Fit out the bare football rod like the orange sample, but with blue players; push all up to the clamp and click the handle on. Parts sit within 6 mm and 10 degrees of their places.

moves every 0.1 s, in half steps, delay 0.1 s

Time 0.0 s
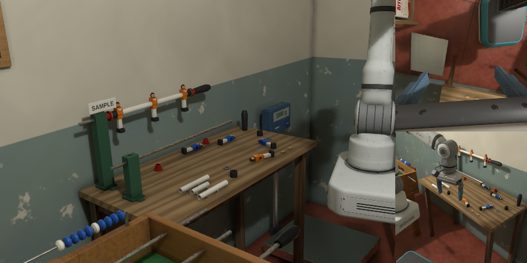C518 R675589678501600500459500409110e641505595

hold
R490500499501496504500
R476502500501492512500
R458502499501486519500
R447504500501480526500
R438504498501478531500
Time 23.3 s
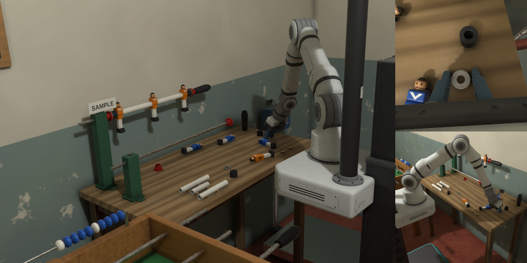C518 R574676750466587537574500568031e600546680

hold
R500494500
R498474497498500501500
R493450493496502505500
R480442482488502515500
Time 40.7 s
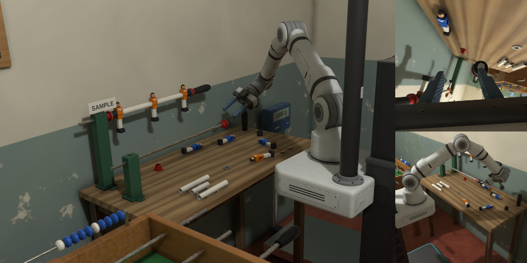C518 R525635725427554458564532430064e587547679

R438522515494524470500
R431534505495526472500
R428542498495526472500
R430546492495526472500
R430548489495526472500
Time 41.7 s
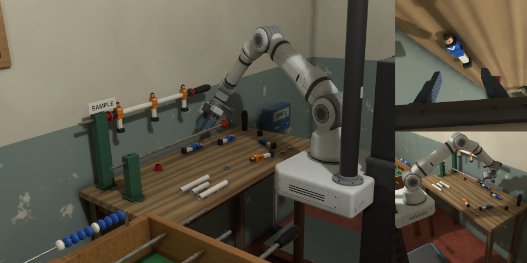C518 R491658722446583483532502405066e562551670

R458548470500524483500
R470538477501518487500
R484520487
hold
hold
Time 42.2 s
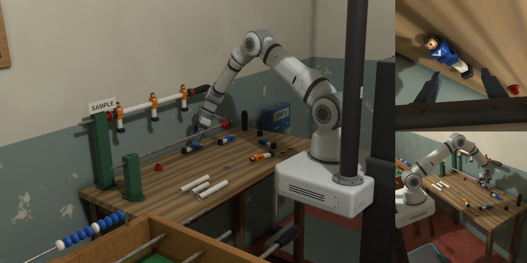C518 R484666717452587490520500402066e555553667

hold
hold
R492514498
R482528498500502500500
R478540496
R479536497
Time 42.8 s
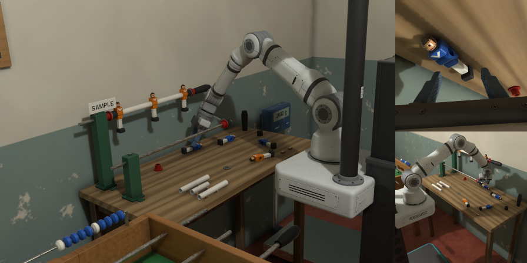C518 R482669717452587490519500402066e553557668

R485530496
R486520497
R493512497
hold
hold
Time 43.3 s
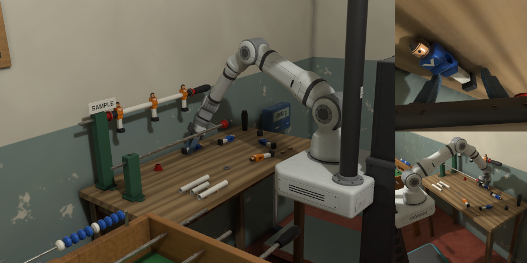C518 R478675716452587490519500402066e550561669

hold
R500500500500500500460
R500500500500500500460
R500500500500500500460
R500498500500500500460
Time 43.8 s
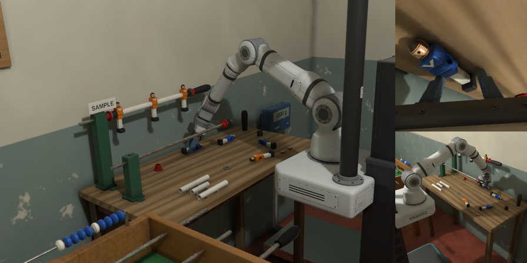C518 R478675716452587490519500402045e550561669

R500498500500500500466
hold
hold
hold
R502496499
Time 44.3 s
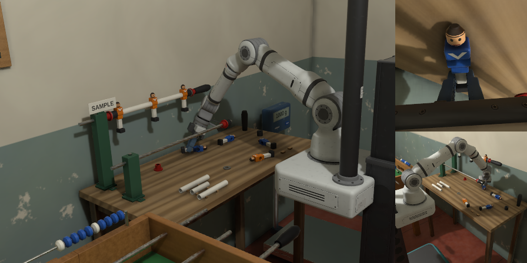C518 R478675716452587490519500402017e550561669

R506474501503498501500
R511444502505494504500
R526416502513486508500
R541404496519478511500
R549398486526474509500
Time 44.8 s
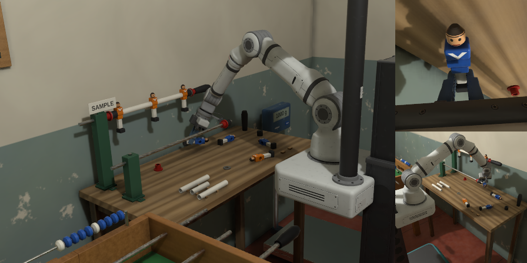C518 R483661716449586493527509404017e556549665

R550402474527474508500
R549414469529474507500
R553430471529474507500
R558444478529472504500
R559452480530472502500
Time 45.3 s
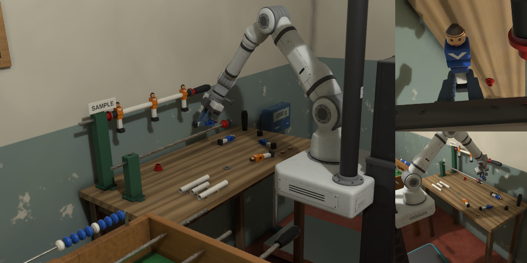C518 R496641710444583502546534418017e569529653

R557458481530472502500
R557460481530472502500
R560464481531474499500
R560466481532474498500
R559468480532474498500
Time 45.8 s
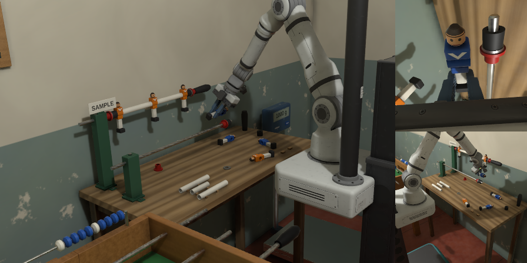C518 R511631705442581511563553443017e580518643

R557472481531474496500
R554476480532476493500
R553478481532476493500
R550482481530474492500
R549486484532474490500
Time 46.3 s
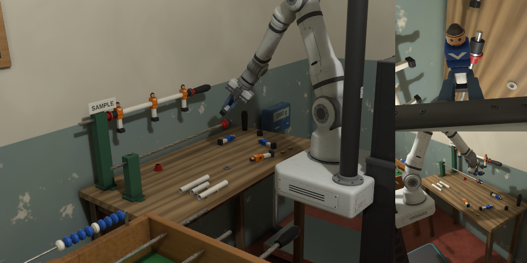C518 R525625700443579521575561474017e590511632

R546490486531476489500
R543494488530476487500
R539500493529474485500
R535506495529474485500
R530512502526474485500
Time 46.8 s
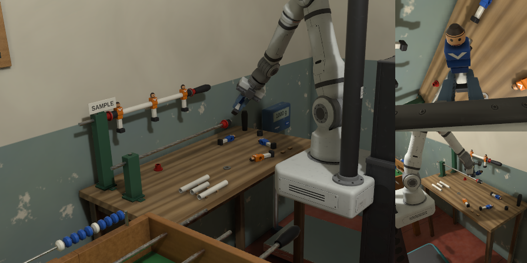C518 R535624698446579529584555507017e595508625

R525518505525474483500
R521526513524472482500
R517530518523472480500
R511534524521472481500
R507540529520472479500
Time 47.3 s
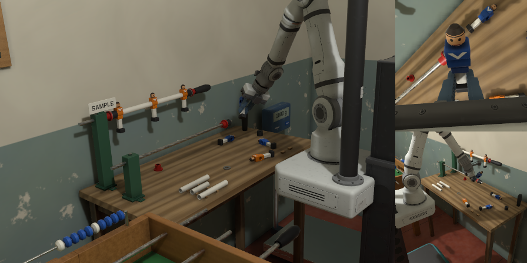C518 R540630701451581533586537537017e593509630

R504548534520470479500
R499550537519470478500
R496554541517470479500
R492556542515470480500
R491554540514470481500
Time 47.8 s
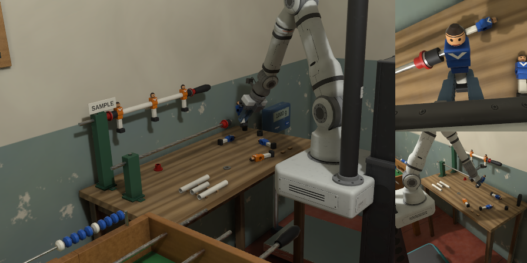C518 R540643711458584534577514562017e587517644

R489550534513474484500
R489540527511478488500
R492532520509484489500
R495516511504490492500
R498504504
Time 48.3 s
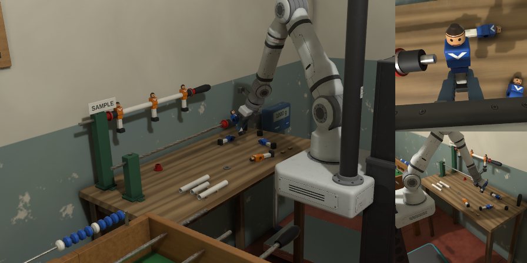C518 R537653717462586534566500575017e582524653

hold
hold
hold
R498498497
R494496492
R491498490
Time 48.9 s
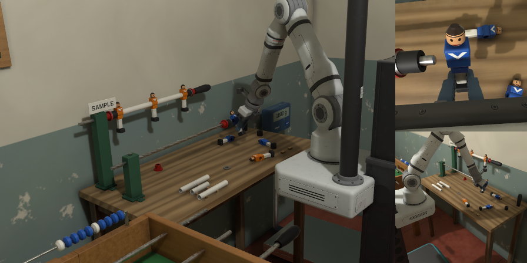C518 R537653717462586534566500575017e582523653

R489498488
R488500486
R488498486
R485500481
R480500477
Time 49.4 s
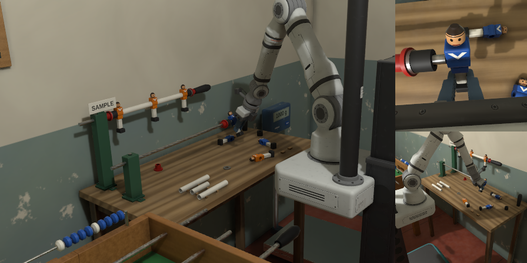C518 R534653714462586534566500575017e580523651

R472500469
R467498462
R471498464
R477498472
R488500486500498500500
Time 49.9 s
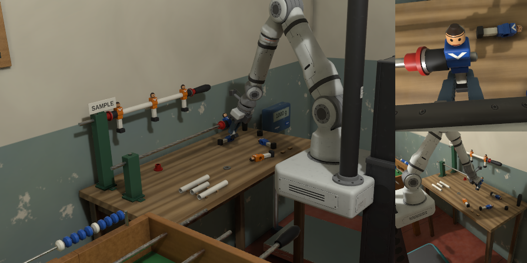C518 R527653706462586534566500575017e576522647

hold
hold
hold
R500500500500502500540
R500500500500502500540
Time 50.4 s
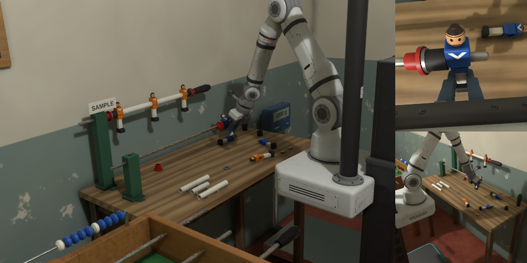C518 R526653705461586533565500576017e576522646

R502500499500500500540
R502500499500500500534
hold
hold
hold
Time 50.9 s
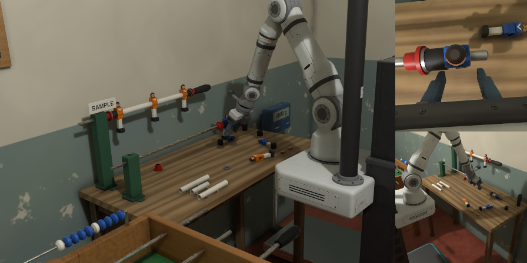C518 R526653704462586534566500575061e576521646

hold
hold
hold
hold
R502496499
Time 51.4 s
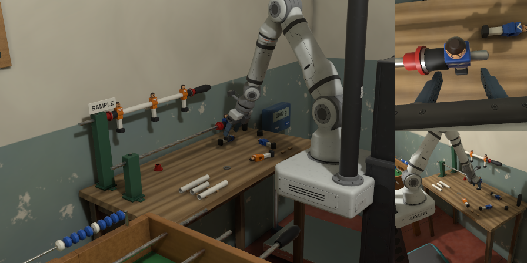C518 R526653704462586534566500575063e576521646

R506482491
R513468479497502499500
R513468458494510499500
R504478442490520499470
R490496432486528500500
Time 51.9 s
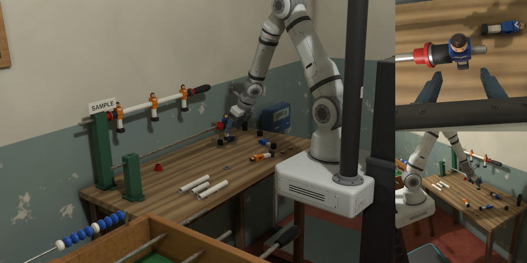C518 R529648699463587533569502572063e579516639

R479508432483534500500
R471518435481536501500
R467520437481534501500
R469520439481534501500
R469520439481534501500
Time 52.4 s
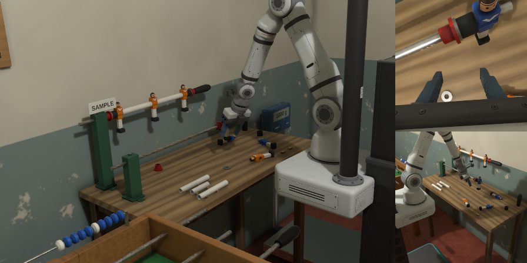C518 R522650683472591529587511548053e572516632

R469520439478532500500
R469520439478532500500
R467518440477532501500
R465518441477532501500
R465516441476530500500
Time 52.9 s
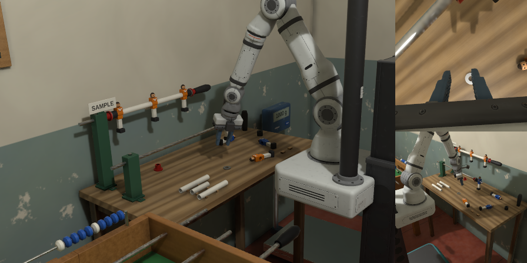C518 R514654668479596519597518519033e565518629

R468516442476530500500
R466514443477530501500
R468516442475530502500
R466514443474530501500
R465514444474530501500
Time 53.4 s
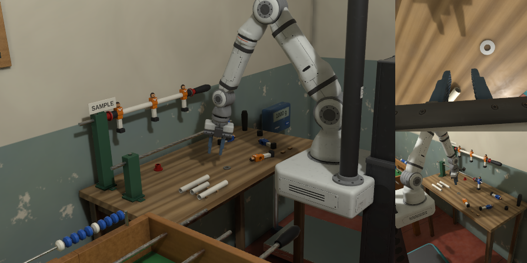C518 R506659653481598504598519489033e558521627

R465512444474530501500
R466512446472528502500
R466512446472528502500
R466514446472528502500
R465512444472530502500
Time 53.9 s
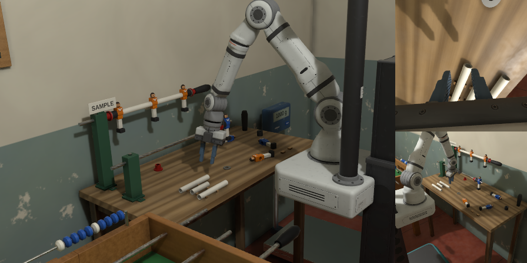C518 R497662639480597486591514461033e551525626

R466512446472528502500
R465510449475528502500
R468512452477526501500
R472508459479522502500
R480506470484516501500
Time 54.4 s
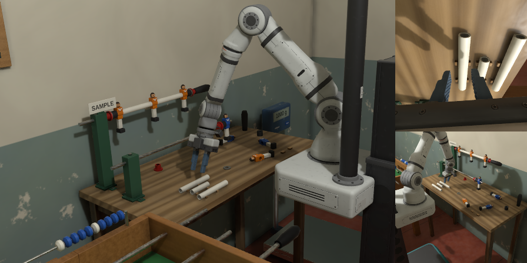C518 R489665626474592471579503439033e545530625

R490502485491508501500
R497500495
hold
hold
R496514493
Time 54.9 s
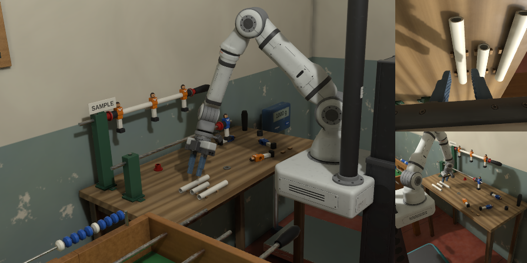C518 R487666623471590467576500435033e544531625

R491530487
R488540482
R487536485
R492530488
R493522493
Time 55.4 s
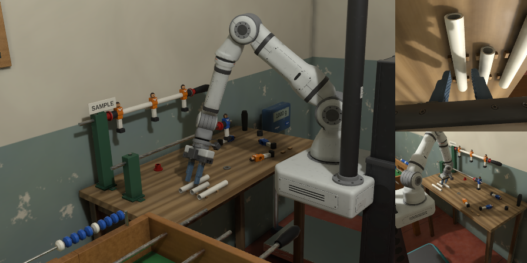C518 R484674619471590467576500435033e538537625

R497514495
hold
hold
R500498500
hold
R500498500500502500480
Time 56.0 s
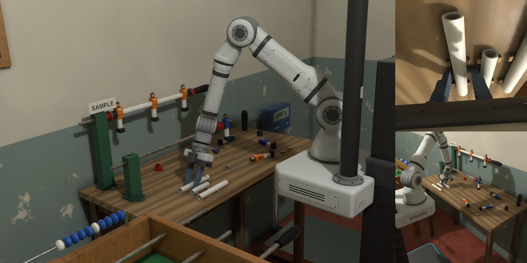C518 R484676619471590467576500435033e537538625

R500500500
R500500500500500500500
hold
hold
hold
R503486501500500500494
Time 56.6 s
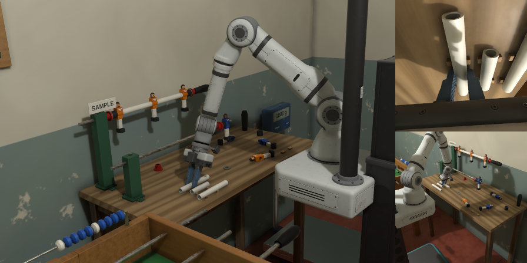C518 R483676619471590467575500434019e537538625

R505462504
R517444522
R537440548498502501500
R553448571497502499500
R561458580
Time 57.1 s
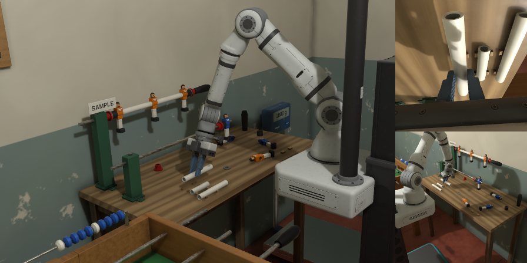C518 R490664627470590467575500433019e547529628

R565468582
R566472583500502500500
R566474588
R566476588501502502500
R565478586501502502500
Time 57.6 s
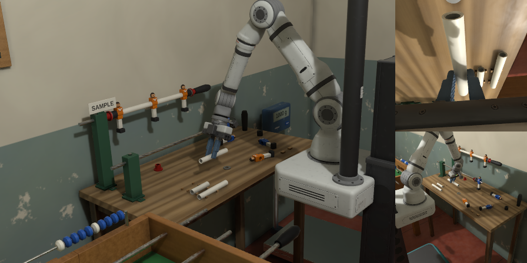C518 R506657649470589467574500433019e561524638

R567478585501502502500
R567476585
R565476586501502502500
R564478587
R564478587501502502500
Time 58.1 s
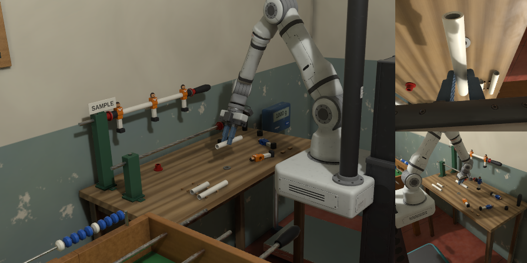C518 R523651671468589468573502431019e574522646

R562480591
R557482595
R550486599
R544488601501498497500
R540488603501496497500
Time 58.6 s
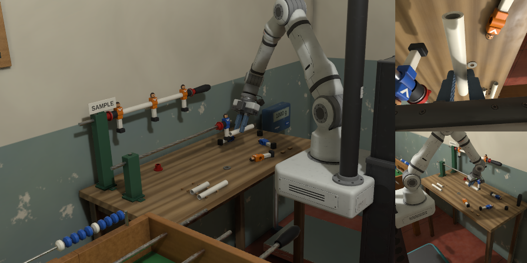C518 R537646695468589468573502431019e582526656

R537490605501494497500
R534490605
R529490604501496497500
R522492589
R512494571
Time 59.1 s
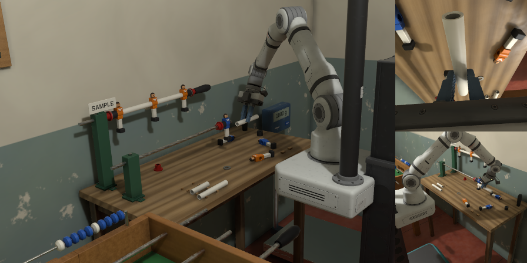C518 R545644720471590467575500434019e585536669

R505496547
hold
hold
hold
R500498500
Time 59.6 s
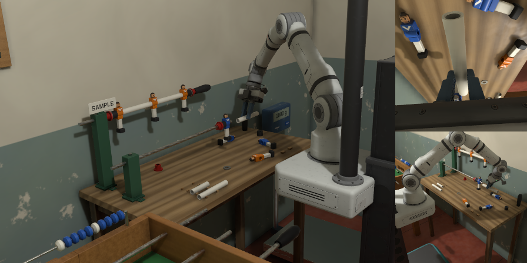C518 R546643726471590467575500434019e586539672

R498498501
R492498503
R484500506
R479500505
R477500501
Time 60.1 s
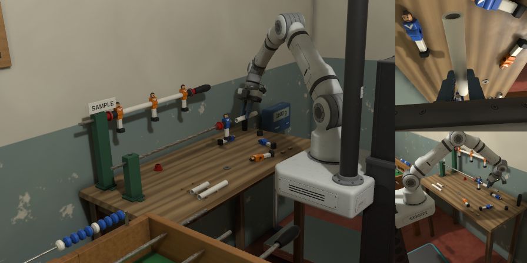C518 R543643727471590467575500434019e584540672

R479498497
R483498497502500499500
R488498493
R490498492
R491498490
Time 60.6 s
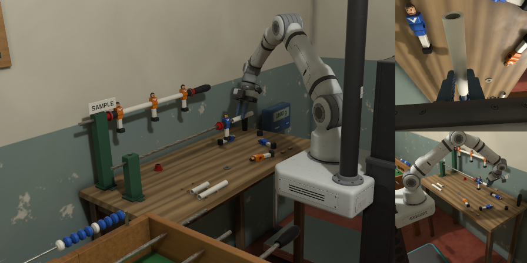C518 R539643726472590467575500434019e582540671

R489500488
R485500481
R480500475
R472500466
R465498459
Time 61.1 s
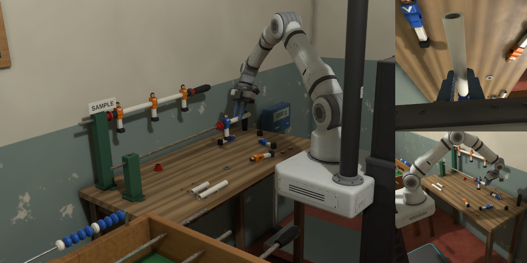C518 R535643721472590468575500434019e580537669

R453498445
R441498434
R435500425
R435500425
R441500431
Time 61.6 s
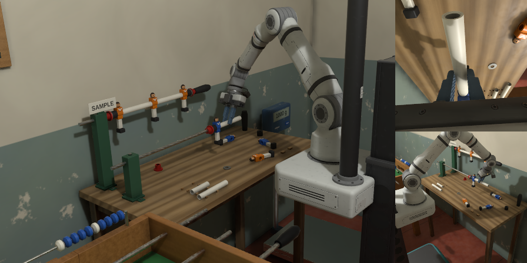C518 R520643705472590468575500434019e573532660

R446500438
R455500448
R467500462
R483500478
hold
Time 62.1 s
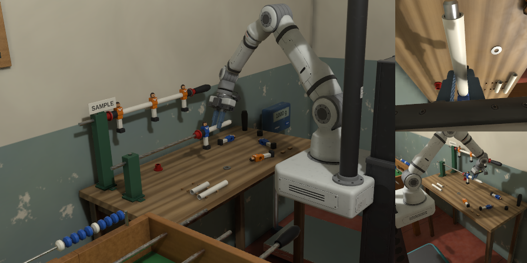C518 R510643693472590468575500434019e569530654

hold
hold
R500500500498500501513
hold
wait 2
R500500500500500500500
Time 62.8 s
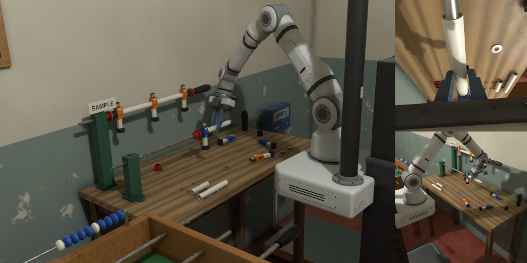C518 R510643693471590467575500434032e569530654

hold
hold
hold
R508476512
R515456529
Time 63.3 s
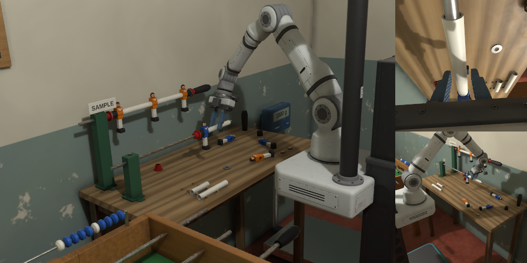C518 R511642694471590467575500434032e569530654

R520448561503502501500
R520460588506502501510
R518484606507502500500
R519508608507502500500
R521540599507502500500
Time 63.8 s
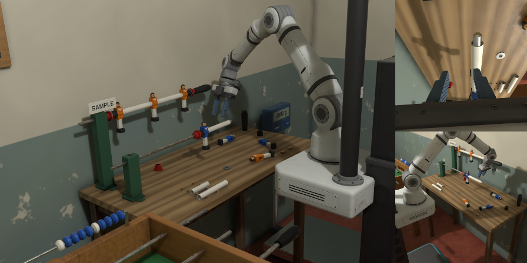C518 R516635715471591472574503433042e573534662

R525564587508500497500
R524584575506500494500
R519590571504500492500
R514592568503500491500
R513586562503498491500
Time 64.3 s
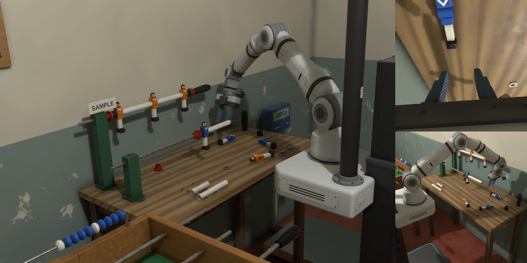C518 R521654735475594475574502433042e571553677

R509570549504498492500
R507552539504500495500
R503526519
R502510506
hold
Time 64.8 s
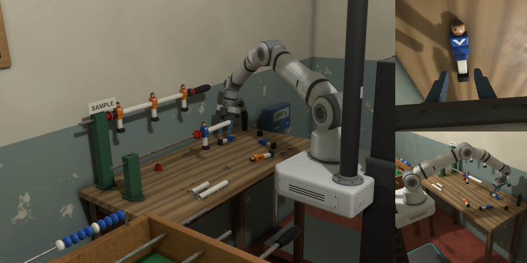C518 R522666743479595477575500434042e569565682

hold
hold
R499514496
R499530491500498500500
R497542488
R495538489
